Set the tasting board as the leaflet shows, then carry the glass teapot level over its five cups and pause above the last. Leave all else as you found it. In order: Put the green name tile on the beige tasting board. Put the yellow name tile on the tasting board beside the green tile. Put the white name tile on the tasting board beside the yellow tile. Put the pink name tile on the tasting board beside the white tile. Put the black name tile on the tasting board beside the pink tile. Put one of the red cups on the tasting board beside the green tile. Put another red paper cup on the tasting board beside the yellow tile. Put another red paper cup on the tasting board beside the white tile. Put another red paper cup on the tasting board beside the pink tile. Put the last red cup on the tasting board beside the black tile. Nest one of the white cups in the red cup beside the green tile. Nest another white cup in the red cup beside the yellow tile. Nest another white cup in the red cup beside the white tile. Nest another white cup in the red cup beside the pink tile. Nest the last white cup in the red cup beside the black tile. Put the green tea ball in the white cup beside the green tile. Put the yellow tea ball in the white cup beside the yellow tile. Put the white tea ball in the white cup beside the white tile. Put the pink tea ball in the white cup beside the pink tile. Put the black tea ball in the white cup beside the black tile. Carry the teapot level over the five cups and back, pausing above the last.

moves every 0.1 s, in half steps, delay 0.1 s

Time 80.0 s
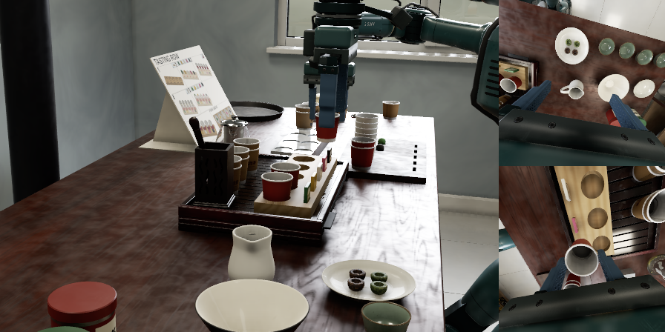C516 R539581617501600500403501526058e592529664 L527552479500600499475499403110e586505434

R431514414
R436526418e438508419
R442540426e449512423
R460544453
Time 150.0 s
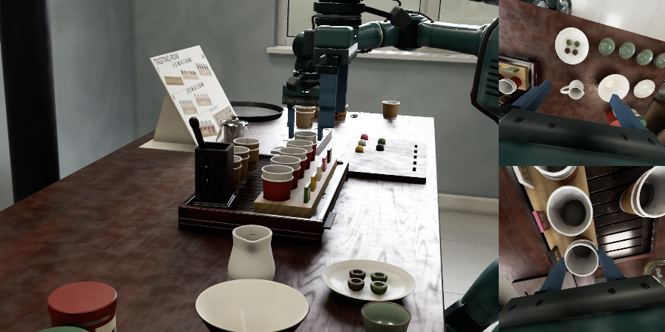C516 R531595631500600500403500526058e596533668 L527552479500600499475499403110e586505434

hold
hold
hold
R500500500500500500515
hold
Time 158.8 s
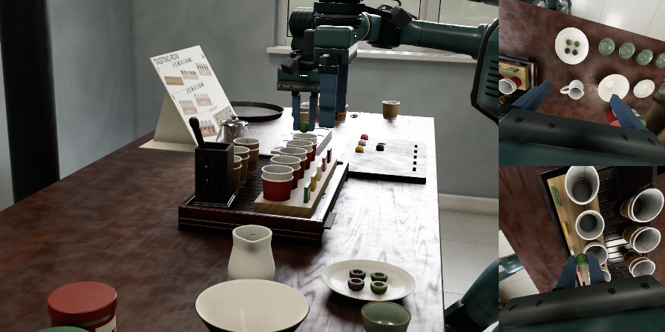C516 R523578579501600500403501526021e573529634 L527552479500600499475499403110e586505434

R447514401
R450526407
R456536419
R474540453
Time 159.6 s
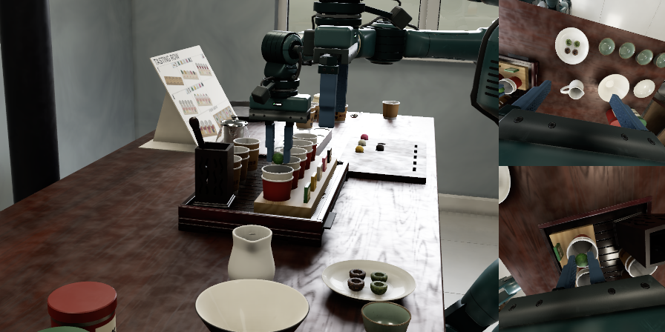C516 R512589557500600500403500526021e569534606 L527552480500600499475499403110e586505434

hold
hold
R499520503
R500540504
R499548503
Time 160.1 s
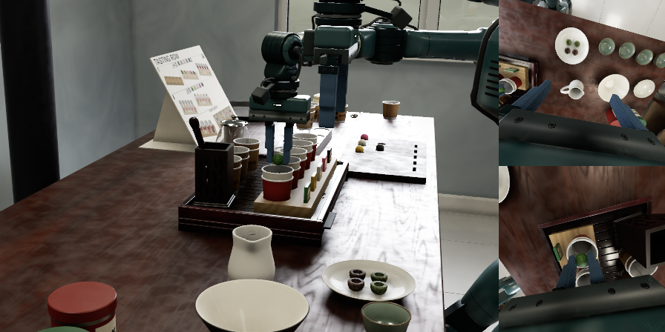C516 R512591558500600500403500525021e569537606 L528552479500600499475499403110e586505434

R500542500
R500526500
hold
hold
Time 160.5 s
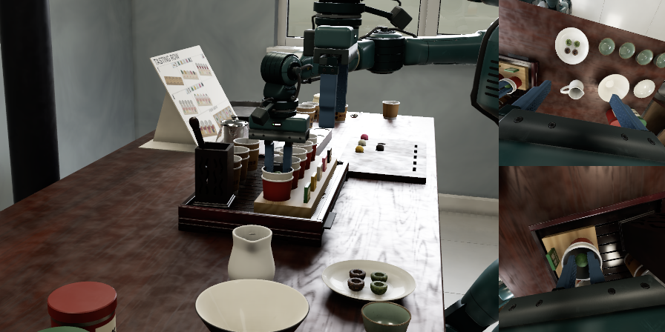C516 R512599558500600500403500525021e569540606 L527552479500600499475500403110e586505434

hold
R500500500500500500510
R500500500500500500505
hold
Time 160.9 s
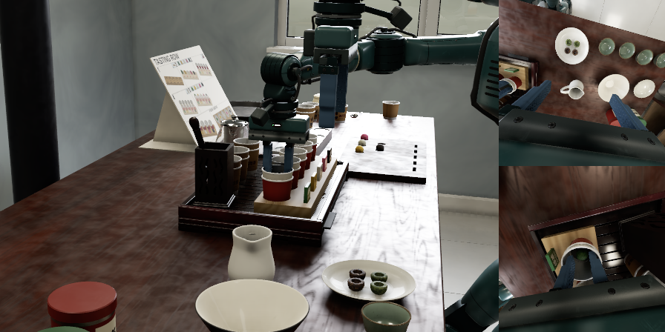C516 R512599558500600500403500526026e569540606 L527552479500600499475499403110e586505434

hold
hold
hold
hold
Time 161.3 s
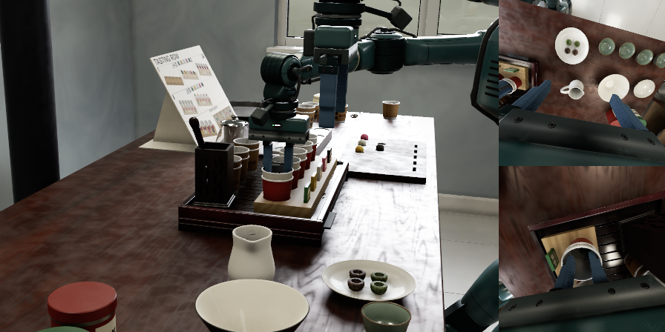C516 R512599558500600500403500526026e569540606 L527552479500600499475499403110e586505434

hold
R500464500
R503430505
R517428538
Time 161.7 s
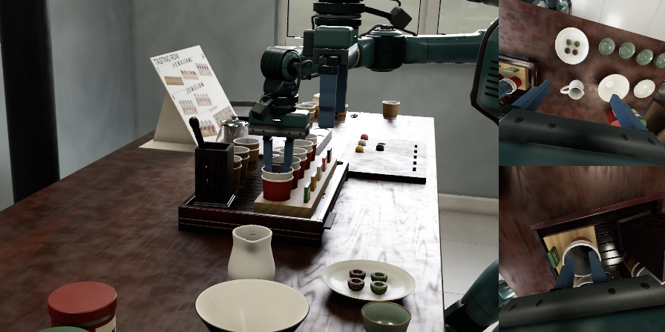C516 R512591558500600500403500526026e569536607 L527552479500600499475500403110e586505434

R534450575
R540468596
R545482601500500500510
R548494601
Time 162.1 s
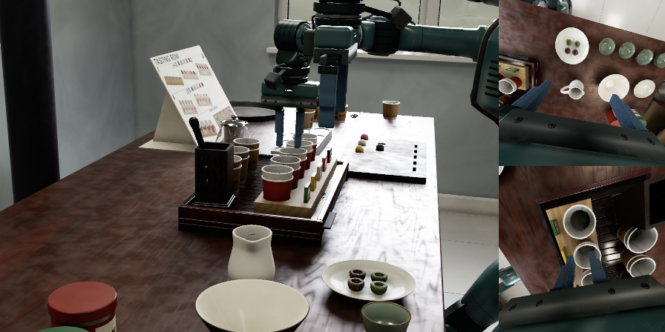C516 R520583576499600500403499525027e572531630 L527552479500600499475500403110e586505434

R549500603
R547502604e549494599
R546502602
R548502601
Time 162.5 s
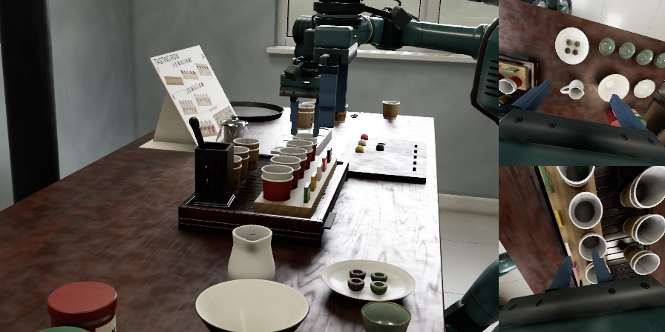C516 R529583598499600500403499525036e582530652 L527552479500600499475500403110e586505434

R548502601
R547500604
R546500602
R546502602501500497500
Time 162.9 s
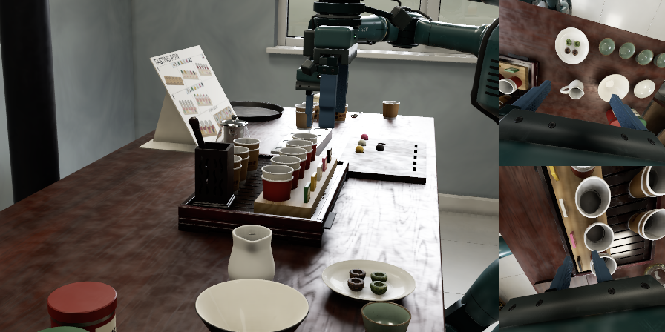C516 R539583620499600500403499525036e597531668 L527552479500600499475500403110e586505434

R545502601
R545500601
R547500600
R548500601
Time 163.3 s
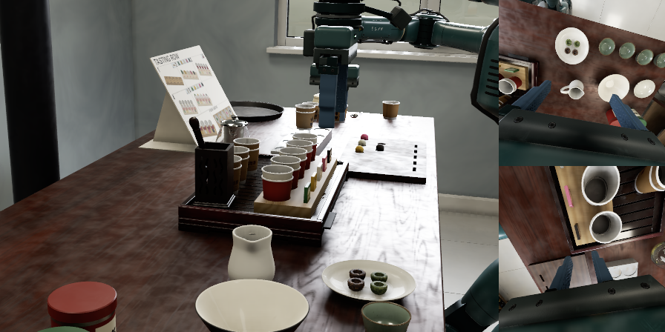C516 R549583641500600500403500525036e614533679 L527552479500600499475500403110e586505434

R546500602
R545500601
R545500601e574498518
R545504601e570498513
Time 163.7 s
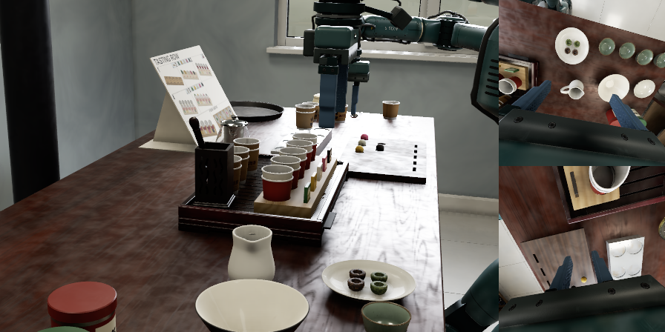C516 R559583663500600500403500525036e631534685 L527552479500600499475500403110e586505434

R545508601
R543522597
R541538593
R537558585
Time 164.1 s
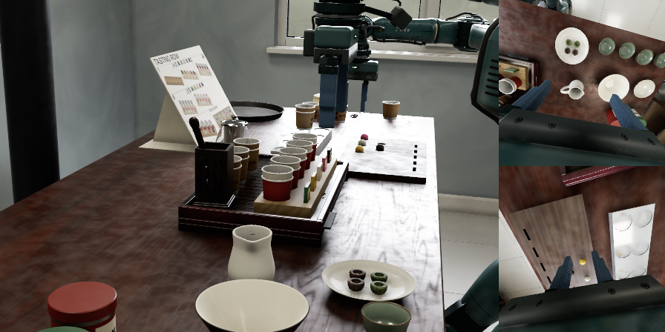C516 R569588684500600500403500525036e644535686 L527552479500600499475500403110e586505434

R534570575
R529580561500500500500
R522582547
R511566526
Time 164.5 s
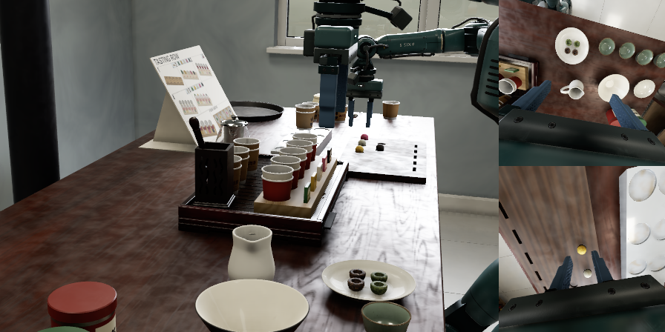C516 R575604697500600500403500525036e648538686 L528552479500600499475500403110e586505434

R504544507
R500520500
hold
hold
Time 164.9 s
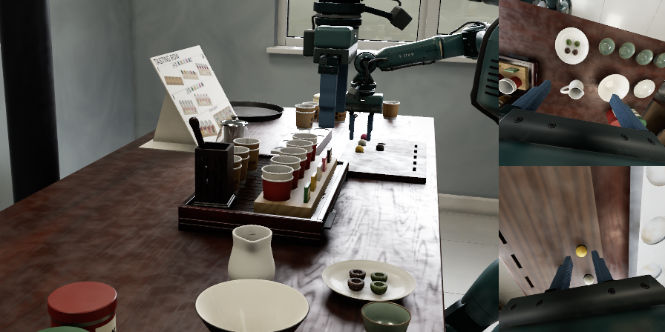C516 R575610698500600500403500525036e648539686 L527552479500600499475499403110e586505434

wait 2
R500518500
R502536499
R501542497
R499536498
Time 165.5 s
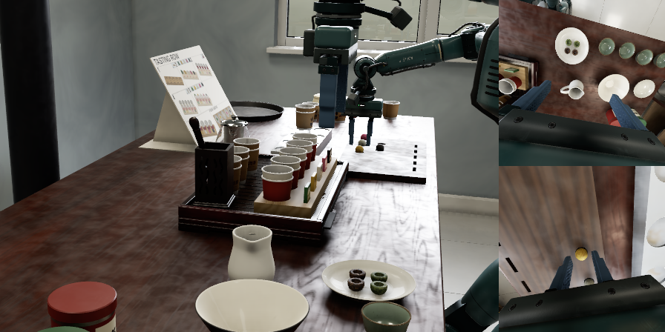C516 R575616698500600500403500525036e646540686 L527552479500600499475499403110e586505434

R500522500
hold
hold
R502500499500500500481
hold
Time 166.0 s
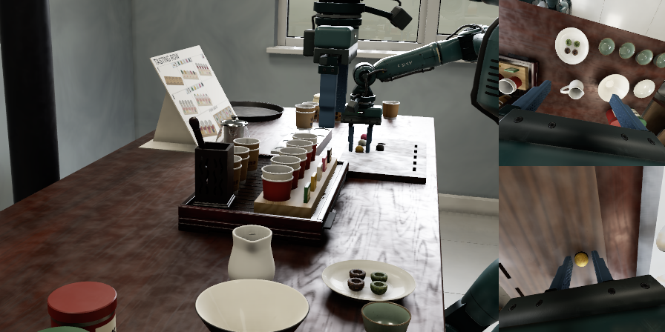C516 R575619698500600500403500525036e646541686 L527552479500600499475499403110e586505434

R500500500
hold
hold
hold
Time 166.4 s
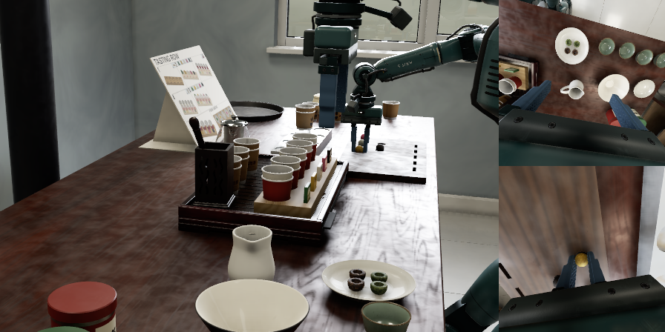C516 R575619698500600500403500525021e646541686 L527552479500600499475499403110e586505434

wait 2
R500488500
R499472498
R494442488
R487418475
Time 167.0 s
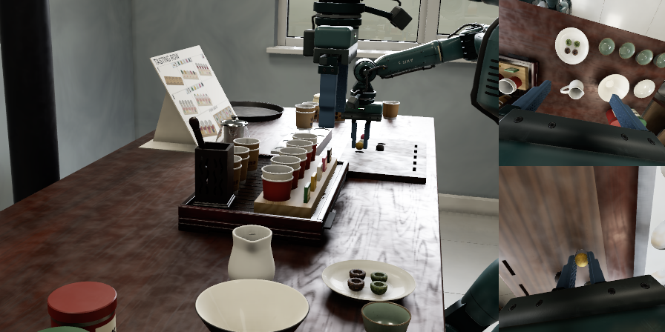C516 R575612697500600500403500525021e647540686 L527552480500600499475499403110e586505434

R481404463
R476404454e487480502
R470412441e475478499 Le500496500
R466420430
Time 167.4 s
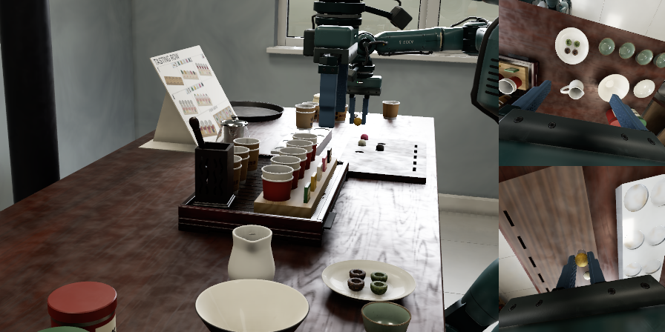C516 R570592687499600500403499525021e645536686 L527552479500600499475499403110e586504434

R462434418
R456446410
R453462405
R451474401
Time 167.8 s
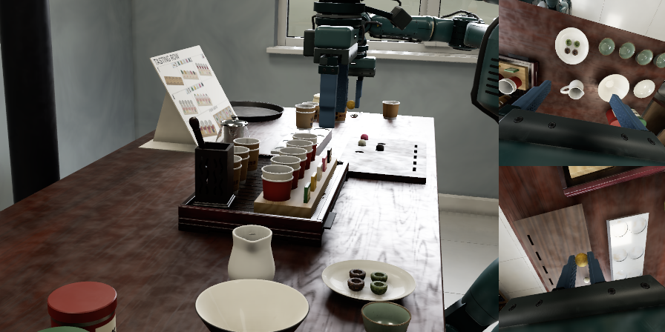C516 R561580669500600500403500525021e634533685 L527552479500600499475499403110e586504434

R451486400e426486482
R451494400e420484476
R451498400
R452500399
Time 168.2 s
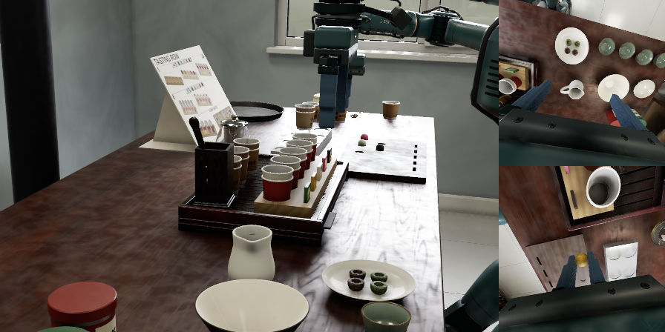C516 R551578647500600500403500525021e617531680 L527552479500600499475499403110e586505434

R451502397
R450500398
R451500400
R452500399
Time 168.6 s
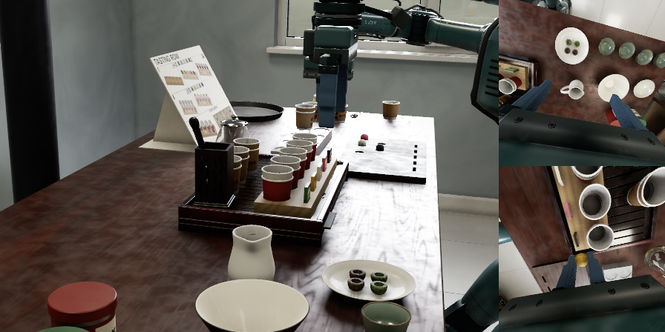C516 R540578625501600500403500525021e599530670 L527552479500600499475499403110e586505434

R451500397e428488434
R450500398
R450500398
R452502399
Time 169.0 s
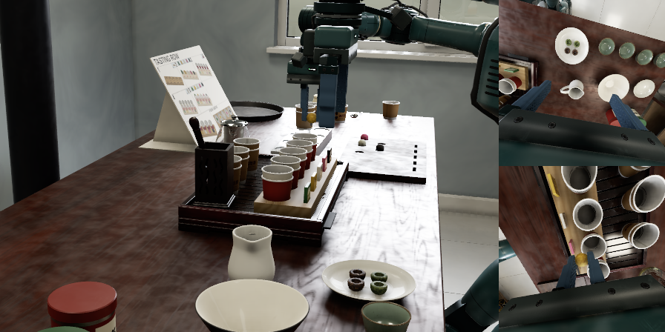C516 R529578603501600500403501525021e584528654 L527552479500600499475499403110e586505434

R451506400
R451512401
R454526407
R461538419
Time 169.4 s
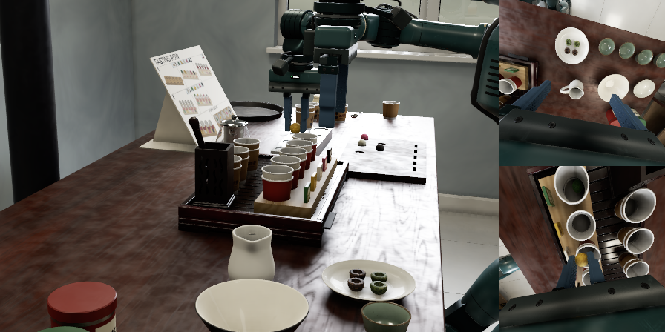C516 R519581582501600500403501525021e573530634 L527552479500600499475499403110e586505434

R475540452
R492536484
R498522501
hold
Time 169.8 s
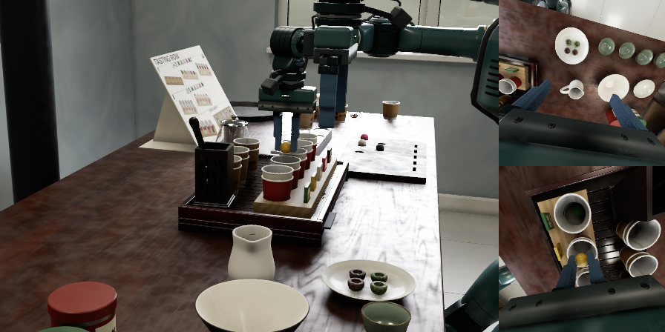C516 R516588575500600500403500525021e571533627 L527552480500600499475499403110e586505434

hold
hold
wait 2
R501520502
R502540504
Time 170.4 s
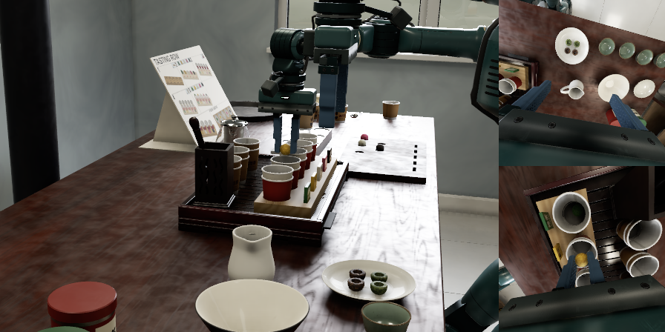C516 R516590576500600500403500525021e571534627 L528552479500600499475500403110e586505434

R504548503
R503542501
R500526500
hold
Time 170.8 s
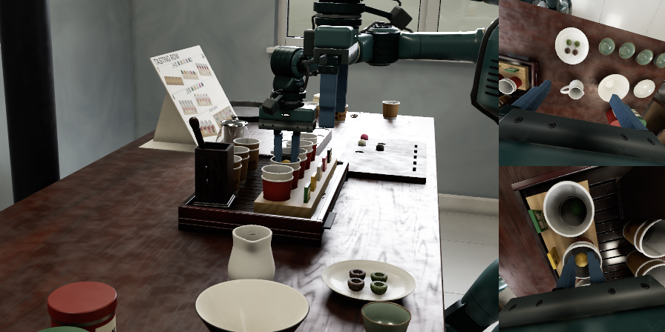C516 R516598576500600500403500525021e571538627 L527552479500600499475499403110e586505434

hold
hold
R502500499500500500510
R500500500500500500505
hold
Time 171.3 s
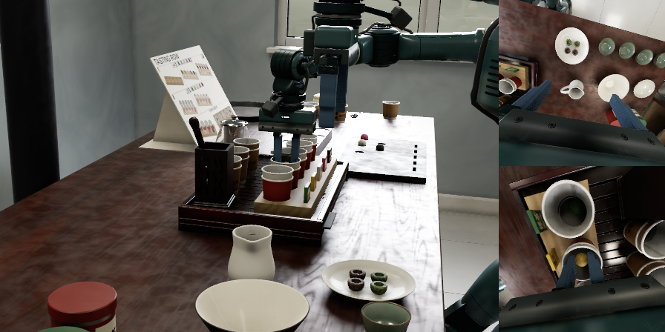C516 R517598576500600500403500525026e571538627 L527552479500600499475499403110e586505434

R500500500
hold
hold
hold
R500464500
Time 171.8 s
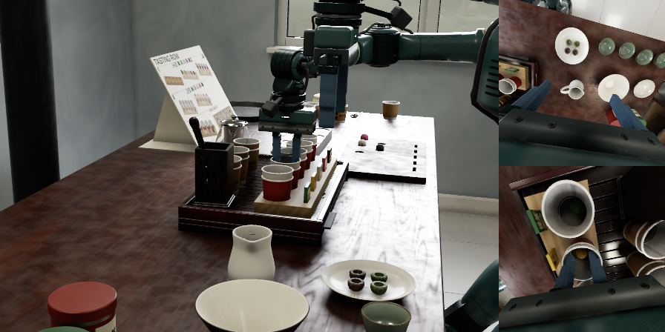C516 R517598576500600500403500525026e571538627 L527552479500600499475499403110e586505434

R504432507
R516428539
R531448574
R542466595
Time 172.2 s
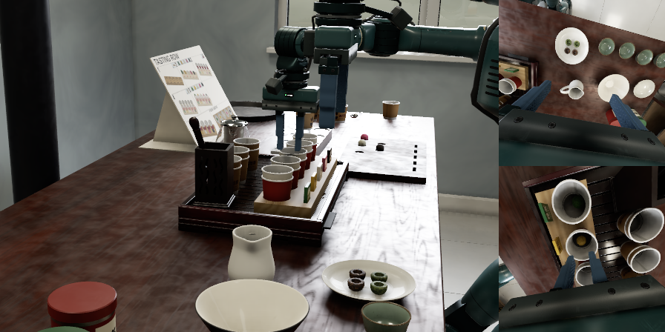C516 R520585584500600500403500525026e574532636 L527552479500600499475500403110e586505434

R545482601500500500510
R546494602
R546498602
R547500604
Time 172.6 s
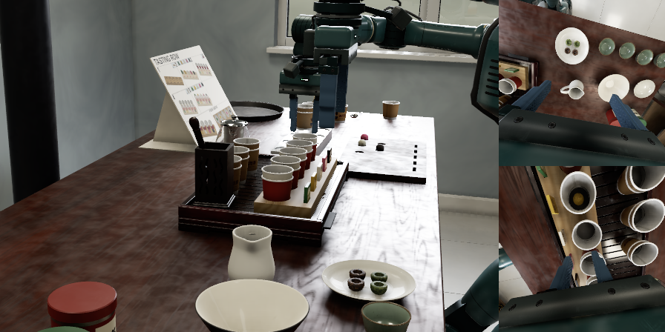C516 R530583605499600500403499525036e585531656 L527552479501600499475500403110e586505434

R547500604
R548502601
R547502600
R545500601
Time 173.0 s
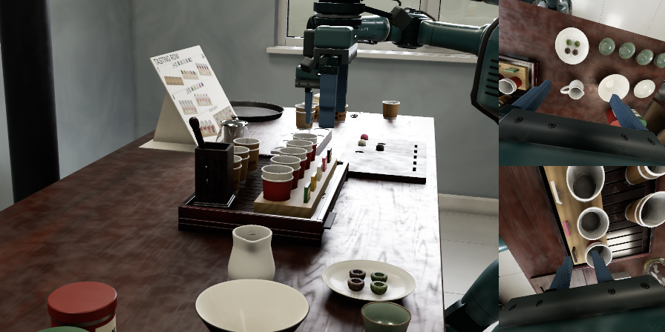C516 R540583627499600500403499525036e601532671 L527552479500600499475500403110e586505434

R544500603e576498547
R546500602e580496542
R545500601
R545500601
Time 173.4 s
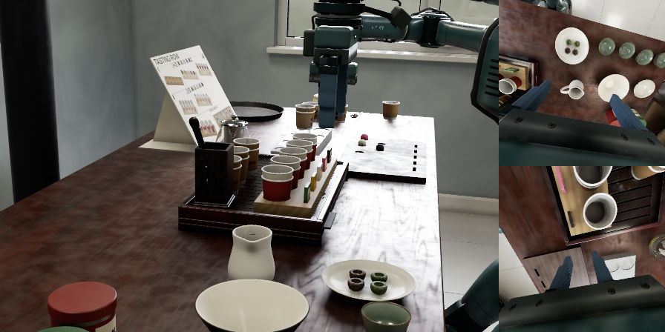C516 R550583649499600500403499525036e618532681 L528552479501600499475500403110e586505434

R546500602
R546500602
R546500602
R546500602
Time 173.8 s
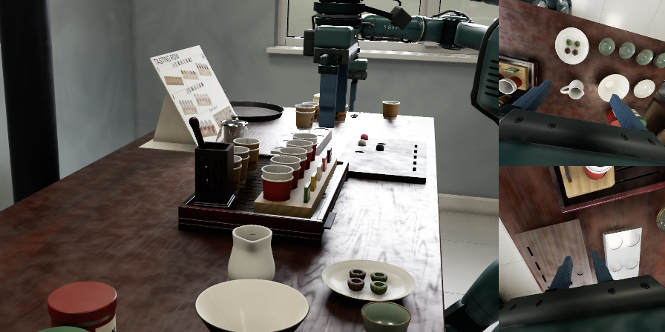C516 R559583671499600500403499525036e633534685 L527552479500600499475500403110e586505434

R546500602
R545504601
R545510601
R544524599
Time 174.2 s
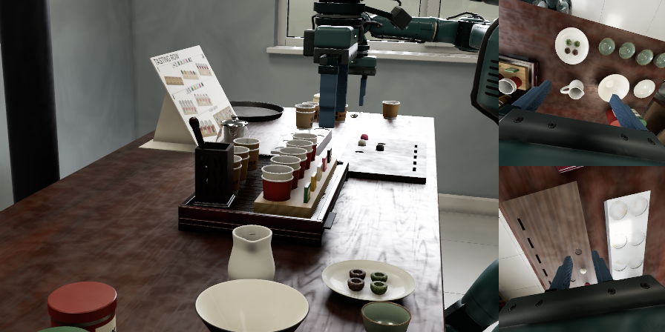C516 R569584693499600499403500525036e644535686 L527552479500600499475500403110e586505434

R541538593
R537556585
R532570576
R529582561e501508502
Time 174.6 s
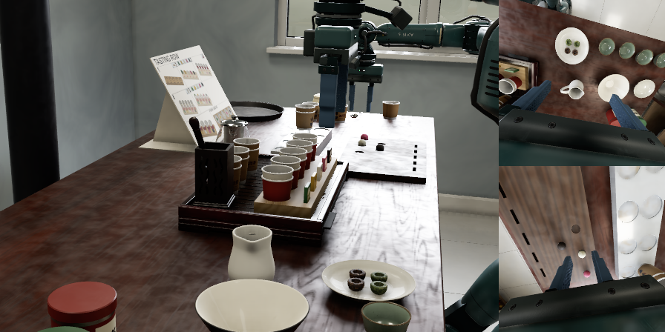C516 R577595711500600499403500525036e648537686 L527552479500600499475500403110e586505434

R522584547502500499500e494506501
R511566526
R504542507
R500520500
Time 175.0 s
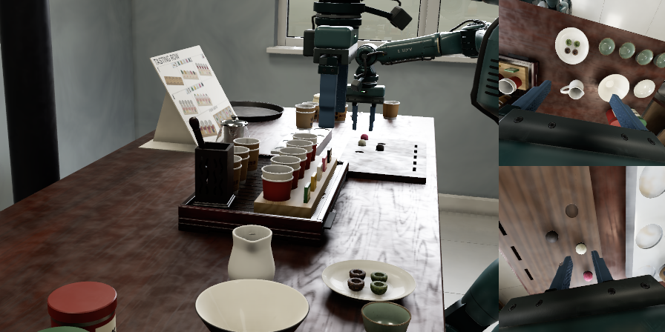C516 R580609718500600500403500525036e647538686 L527552479500600499475499403110e586505434

hold
hold
hold
hold
R501518497
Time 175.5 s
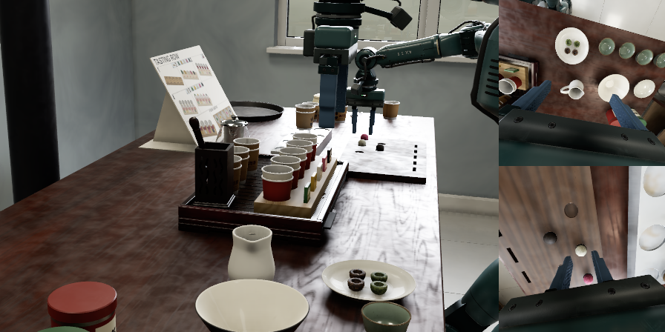C516 R580610718500600500403500525036e646539686 L527552479500600499475499403110e586505434

R500536496
R500542496
R499536498
R502522499
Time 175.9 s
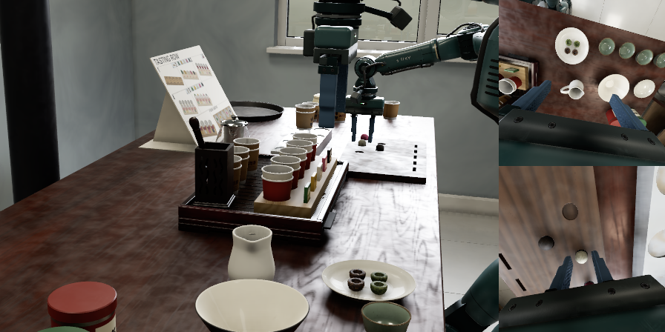C516 R580618717500600500403500525036e645540686 L527552479500600499475499403110e586505434

hold
hold
R500500500500500500481
hold
hold
